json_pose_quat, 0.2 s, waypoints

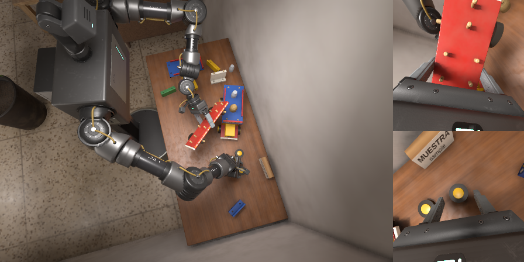R 653 -389 47, 47 -12 -88, -26 -97 0, 70. L 475 -169 266, 42 -76 -50, -40 34 -85, 100. Camera 402 -460 1310, 2 24 -97, 100 -7 0
{"right": {"position": [0.653, -0.389, 0.047], "rotation": [0.032, 0.960, -0.125, 0.247], "gripper": 0.070}, "left": {"position": [0.475, -0.169, 0.266], "rotation": [0.080, -0.296, 0.814, -0.493], "gripper": 0.100}}

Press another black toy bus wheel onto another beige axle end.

{"right": {"position": [0.664, -0.391, 0.025], "rotation": [0.032, 0.960, -0.125, 0.250]}, "left": {"position": [0.476, -0.169, 0.267], "rotation": [0.080, -0.297, 0.813, -0.494], "gripper": 0.090}}
